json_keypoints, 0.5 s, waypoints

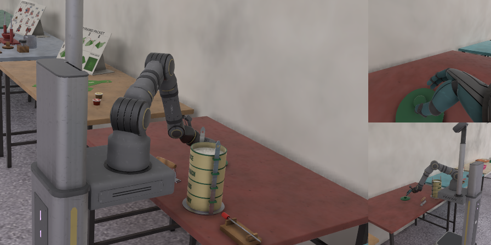R 566 242 825, 61 42 -67, 57 -82 1, 48, tips 13 9 105, 18 70 105, 4 70 106. Base. Camera -661 -1362 1589, 53 79 -31, 84 -53 8
{"arm": {"points": [492.2, 190.8, 905.1, 546.0, 269.6, 824.6, 585.2, 213.5, 825.0], "thumb": [12.9, 8.7, 104.8], "index": [17.7, 69.7, 105.0], "middle": [3.5, 69.8, 105.6]}, "base": [0.0, 0.0, 0.000]}

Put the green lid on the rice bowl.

{"arm": {"points": [508.2, 200.8, 869.1, 561.0, 280.1, 788.5, 600.4, 223.8, 788.2], "thumb": [13.0, 8.5, 104.8], "index": [17.6, 70.3, 105.5], "middle": [3.6, 70.0, 105.6]}, "base": [0.0, 0.1, 0.000]}
